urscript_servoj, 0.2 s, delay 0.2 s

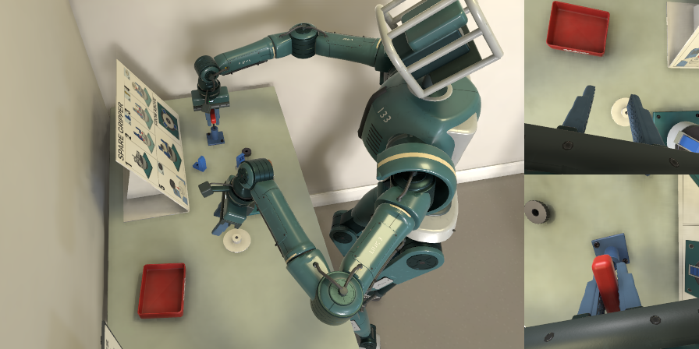R joints 87 16 -92 50 -91 86 -77, 612 -145 945, 0 -1 -100, 93 37 0, 15. L joints 79 67 -69 120 -111 88 59, 476 301 1054, 44 7 -89, 16 -99 1, 42. Torso joints 420. Base. Camera 249 908 2006, 12 -63 -77, -98 -18 -1
servoj([1.5126, 0.2743, -1.6133, 0.8669, -1.5842, 1.4945, -1.3498]) # right
rq_move(220) # right
servoj([1.3856, 1.1642, -1.2012, 2.0859, -1.9388, 1.5425, 1.0380]) # left
rq_move(158) # left
set_torso([0.420])
set_base([0.000, 0.000, 0.0000])

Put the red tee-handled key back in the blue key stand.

servoj([1.5117, 0.2737, -1.6133, 0.8653, -1.5843, 1.4938, -1.3508]) # right
rq_move(181) # right
